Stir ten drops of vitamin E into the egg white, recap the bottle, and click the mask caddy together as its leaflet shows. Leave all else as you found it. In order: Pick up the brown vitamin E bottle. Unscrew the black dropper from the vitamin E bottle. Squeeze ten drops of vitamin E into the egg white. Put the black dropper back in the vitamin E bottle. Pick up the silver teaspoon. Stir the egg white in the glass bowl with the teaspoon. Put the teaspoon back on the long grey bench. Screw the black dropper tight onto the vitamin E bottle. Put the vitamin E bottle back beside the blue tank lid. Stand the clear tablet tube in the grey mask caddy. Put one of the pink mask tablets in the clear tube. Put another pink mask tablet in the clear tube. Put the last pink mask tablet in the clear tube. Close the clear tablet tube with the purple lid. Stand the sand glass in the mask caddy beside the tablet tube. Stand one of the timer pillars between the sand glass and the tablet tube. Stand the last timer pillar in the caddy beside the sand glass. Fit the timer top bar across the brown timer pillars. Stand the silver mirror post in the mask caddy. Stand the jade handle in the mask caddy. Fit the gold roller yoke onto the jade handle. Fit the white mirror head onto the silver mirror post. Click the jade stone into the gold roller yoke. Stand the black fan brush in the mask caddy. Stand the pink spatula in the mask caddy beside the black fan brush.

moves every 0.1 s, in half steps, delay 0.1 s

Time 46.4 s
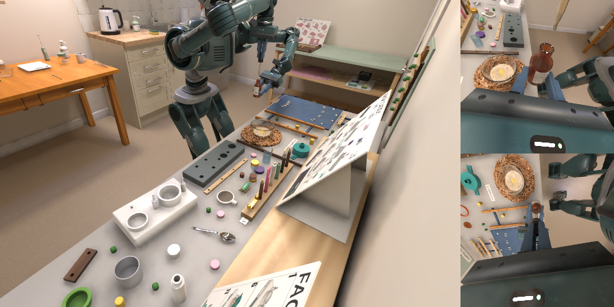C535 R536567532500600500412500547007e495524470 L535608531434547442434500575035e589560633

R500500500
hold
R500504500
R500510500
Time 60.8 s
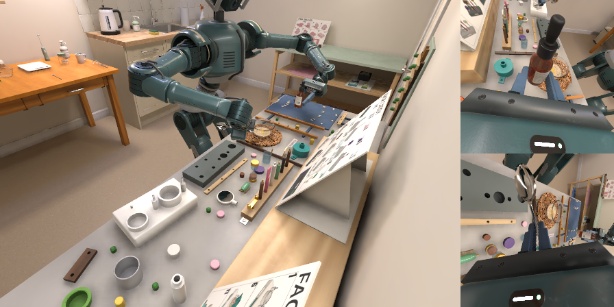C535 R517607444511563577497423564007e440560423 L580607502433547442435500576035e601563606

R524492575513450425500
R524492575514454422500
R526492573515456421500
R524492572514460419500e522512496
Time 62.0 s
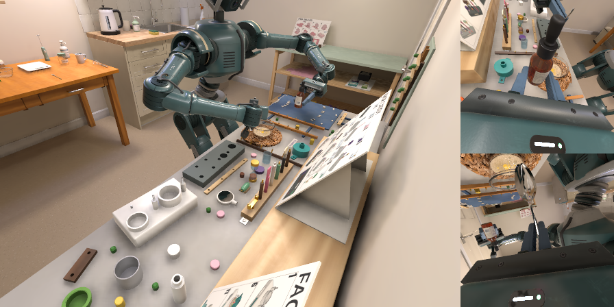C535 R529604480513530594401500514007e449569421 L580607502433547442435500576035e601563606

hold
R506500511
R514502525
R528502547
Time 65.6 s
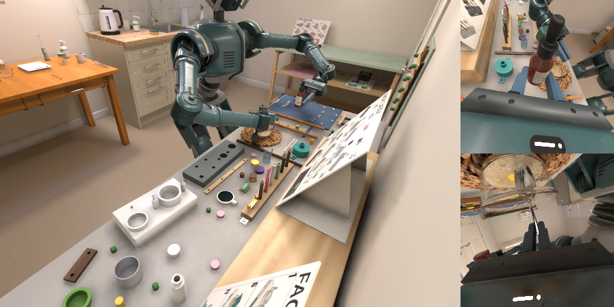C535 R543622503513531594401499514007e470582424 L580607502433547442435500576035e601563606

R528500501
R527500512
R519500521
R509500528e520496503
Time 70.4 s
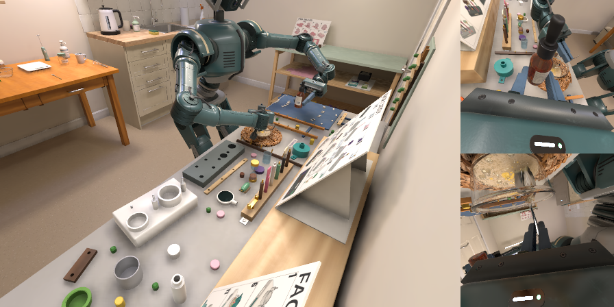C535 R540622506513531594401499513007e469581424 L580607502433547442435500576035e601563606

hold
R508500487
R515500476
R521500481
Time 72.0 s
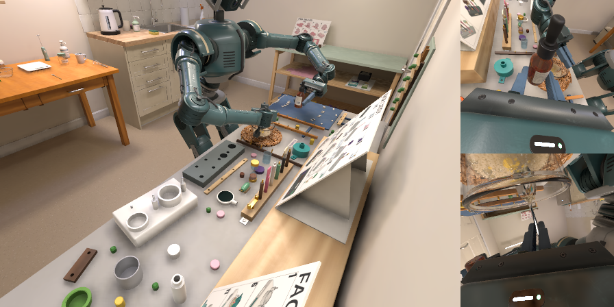C535 R543622510513531594401499514007e473582424 L580607502433547442435500576035e601563606

R489498473
R504500472
R513502475
R521500481
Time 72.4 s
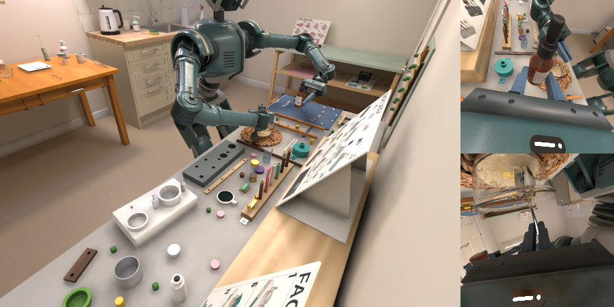C535 R541622505513531594401499514007e469581423 L580607502433547442435500576035e601563606

R527500489
R530500503
R528500514
R519500521
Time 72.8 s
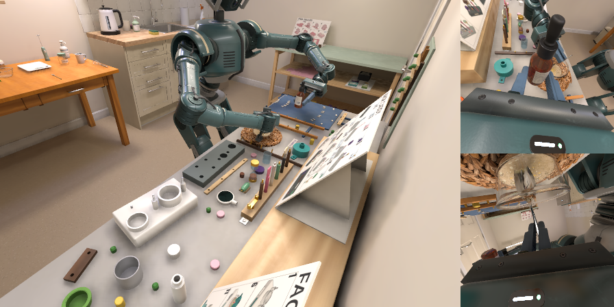C535 R547622503512531594401499513007e473582424 L580607502433547442435500576035e601563606

R508500527
R496500528
R488500527e502496499
R479500519
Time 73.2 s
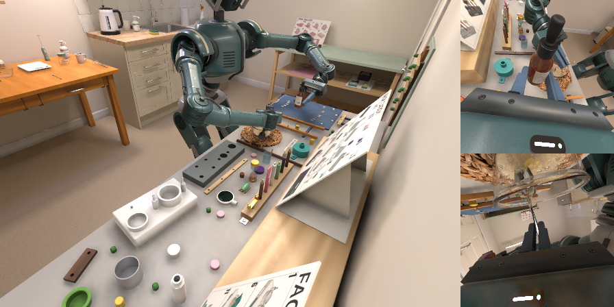C535 R549622508512531594401499513007e477583425 L580607502433547442435500576035e601563606

R472500509
R470500497
R473500488
R481500479
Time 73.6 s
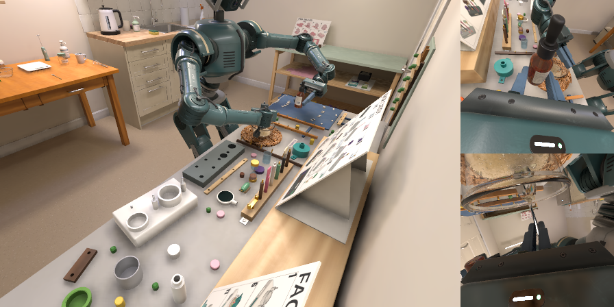C535 R543622510513531594401499514007e473582424 L580607502433547442435500576035e601563606

R491498472
R504498472
R513500475
R521502481
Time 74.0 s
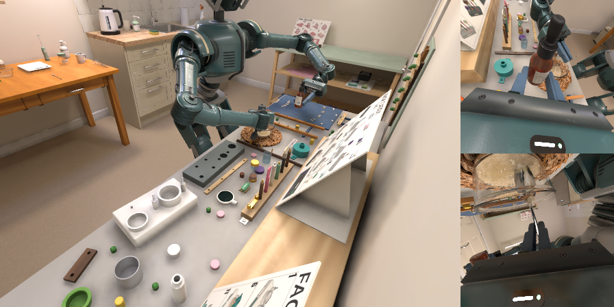C535 R541622505513531594401499514007e469581423 L580607502433547442435500576035e601563606

R527500489
R530500503
R525500513
R519500521
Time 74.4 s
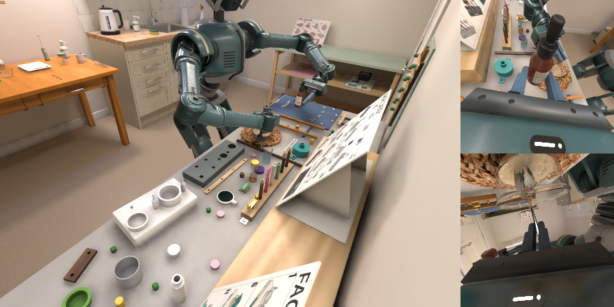C535 R547622503512531594401499513007e473582424 L580607502433547442435500576035e601563606

R511500527e520496503
R497500530e511496502
R488498527
R478500517
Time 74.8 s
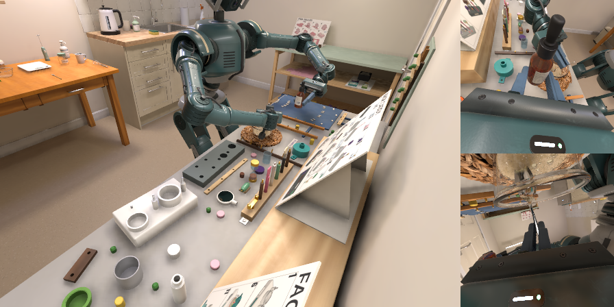C535 R549622508512531594401499513007e477582425 L580607502433547442435500576035e601563606

R472500509
R472500499
R473500488
R480500477
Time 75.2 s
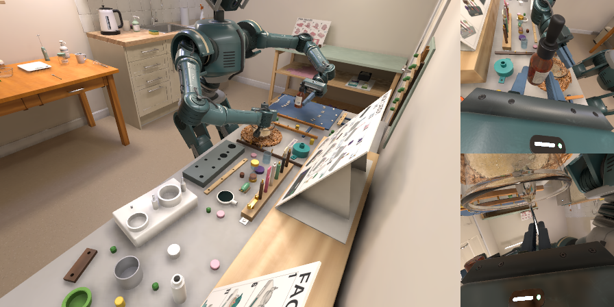C535 R544622510513531594401499514007e473582424 L580607502433547442435500576035e601563606

R489500473
R502500473
R512500473
R523500480
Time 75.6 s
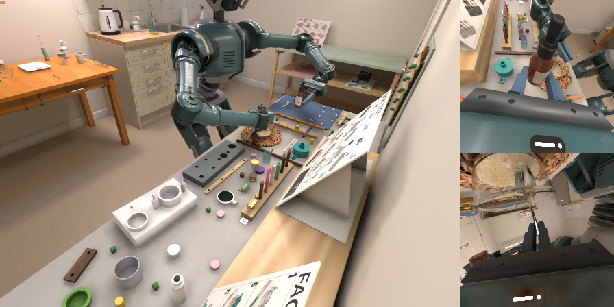C535 R541622505513531594401499514007e469581423 L580607502433547442435500576035e601563606

R528500491
R528500504
R527500512
R520500520
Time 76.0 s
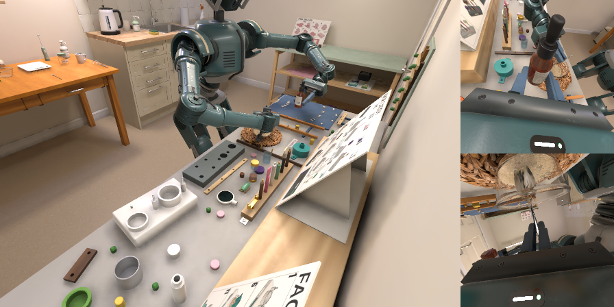C535 R546622503512531594401499513007e473582424 L580607502433547442435500576035e601563606

R511500527
R497500530e510496500
R486500528
R478498517
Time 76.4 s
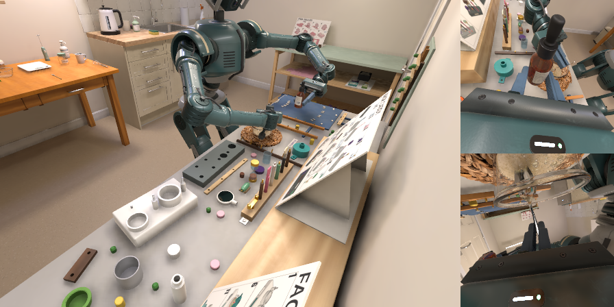C535 R549622508512531594401499513007e477582425 L580607502433547442435500576035e601563606

R474500509
R484500505
R494500502
hold
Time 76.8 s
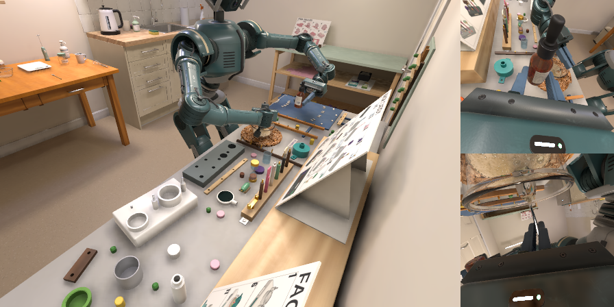C535 R545622511513531594401499514007e475582425 L580607502433547442435500576035e601563606

hold
R488500491
R478500484
R481500479
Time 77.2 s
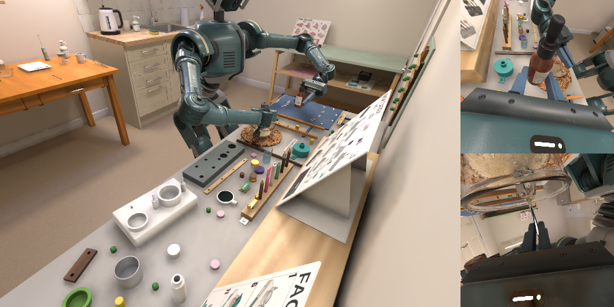C535 R544622510513531594401499514007e473582424 L580607502433547442435500576035e601563606

R491500474
R501500472
R511500474
R521500481
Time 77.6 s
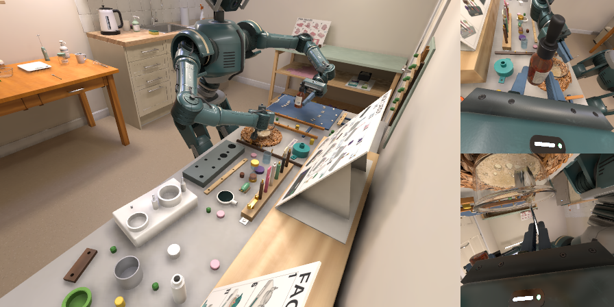C535 R541622505513531594401499514007e469581423 L580607502433547442435500576035e601563606

R528500491
R530500503
R527500512
R519500521
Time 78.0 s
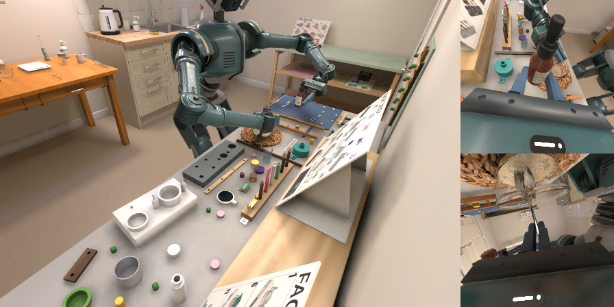C535 R547622503512531594401499513007e473582424 L580607502433547442435500576035e601563606

R511500527
R499500528
R488500527e502494499
R476500518
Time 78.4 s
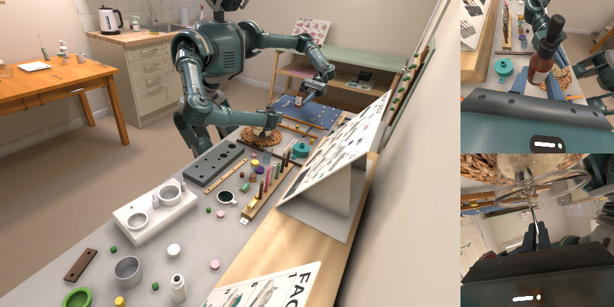C535 R549622508512531594401499513007e477583425 L580607502433547442435500576035e601563606

R472498509
R470500497
R473500488
R481500479
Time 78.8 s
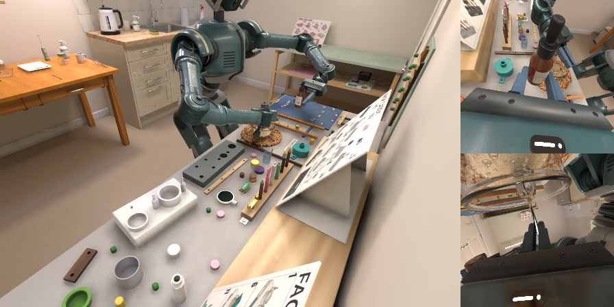C535 R543622510513531594401499514007e473582424 L580607502433547442435500576035e601563606

R489500473
R501500472
R512500473
R524500482
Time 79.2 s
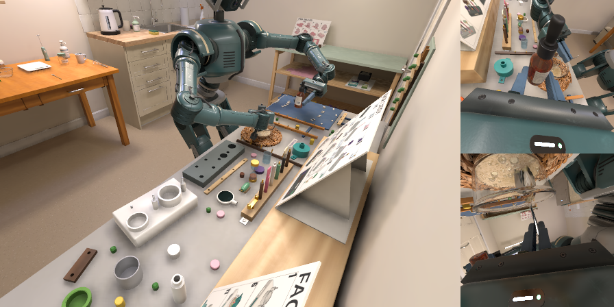C535 R541622505513531594401499514007e469581423 L580607502433547442435500576035e601563606

R528500491
R530500503
R527500512
R519500521
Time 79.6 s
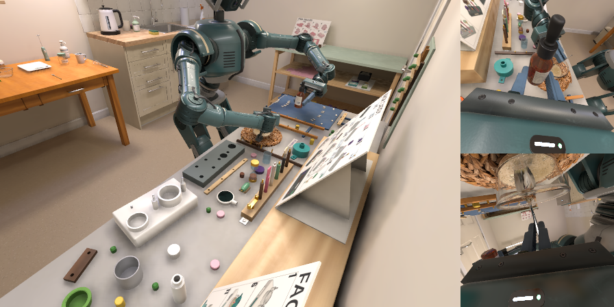C535 R547622503512531594401499513007e473582424 L580607502433547442435500576035e601563606

R509500528
R497500530
R488500527
R478500517e492492496
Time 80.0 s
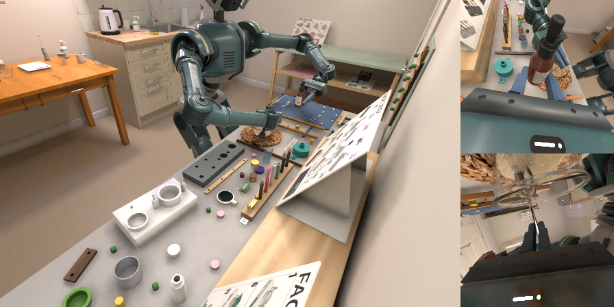C535 R549622508512531594401499513007e477583425 L580607502433547442435500576035e601563606

R472500509
R472498499
R473500488
R480500477
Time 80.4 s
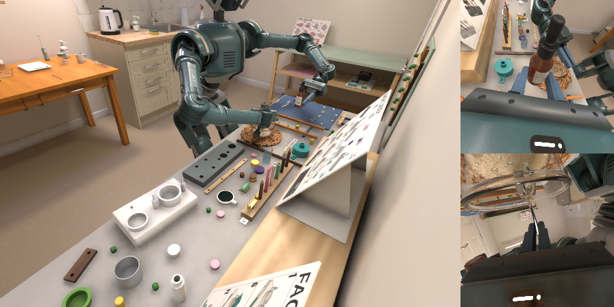C535 R543622510513531594401499514007e473581424 L580607502433547442435500576035e601563606

R489500473
R504500472
R512500473
R521500481
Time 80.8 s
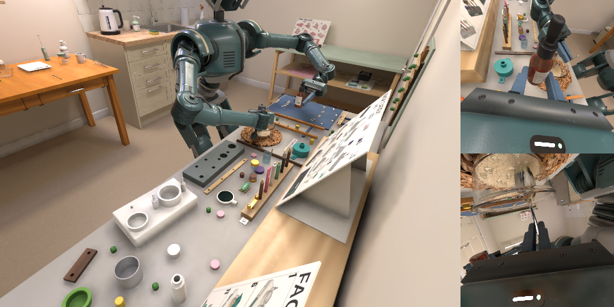C535 R541622505513531594401499514007e469581423 L580607502433547442435500576035e601563606

R525500493
R515500514
R502498529
R497488522
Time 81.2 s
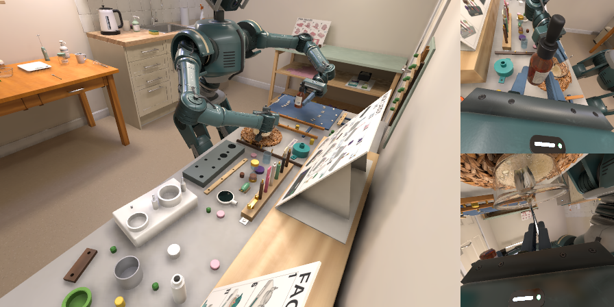C535 R545622504512531594401499513007e472581424 L580607502433547442435500576035e601563606

R498474507
R500460500
R502450499
R499446498e496468491
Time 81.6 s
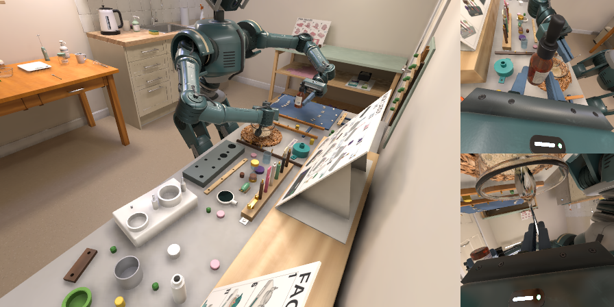C535 R545616506513531594401499514007e472579423 L580607502433547442435500576035e601563606

R495446494
R484460472
R470476450
R459488433
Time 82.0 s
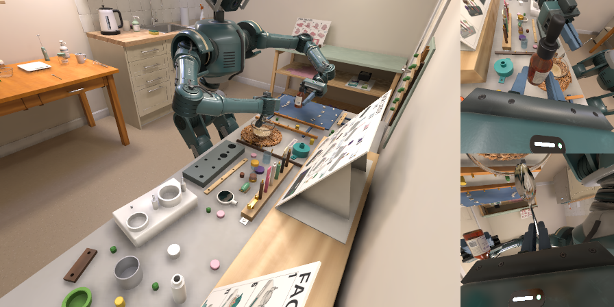C535 R543606504513531594401499514007e469573422 L580607502433547442435500576035e601563606

R455496424
R455500424
R457500430e448482501
R467502447
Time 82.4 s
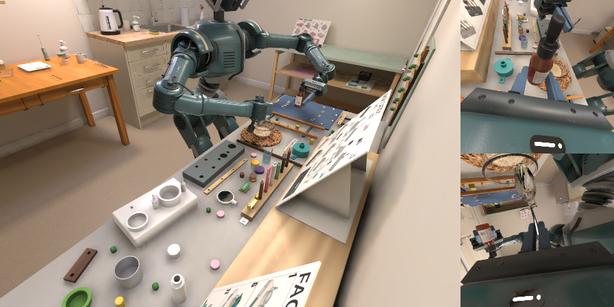C535 R534604488513531594401499514007e454571421 L580607502433547442435500576035e601563606

R480502467
R492500486
hold
R500500500
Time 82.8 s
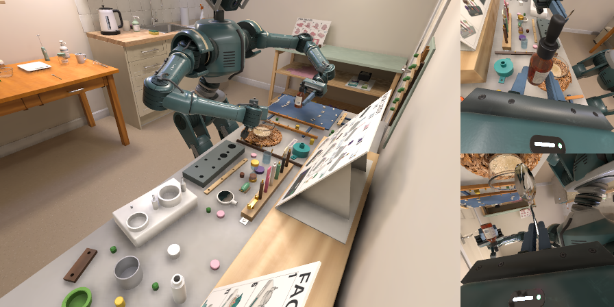C535 R529604480513530594401499513007e449568421 L580607502433547442435500576035e601563606

hold
R500500500499500498500
R503502498494498495500
R510504493487496490500
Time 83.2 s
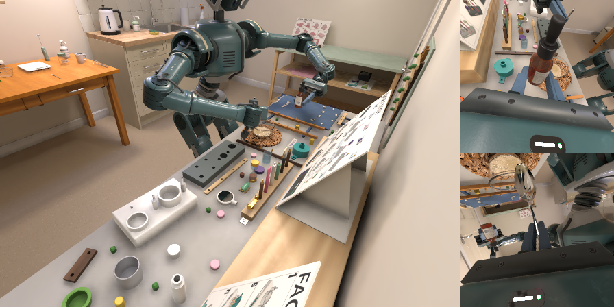C535 R529604480513531594401500513007e449568421 L580607502433547442435500576035e601563606

R517506490475490481500
R524508485464484472500
R530510480456478465500
R533510475452474463500
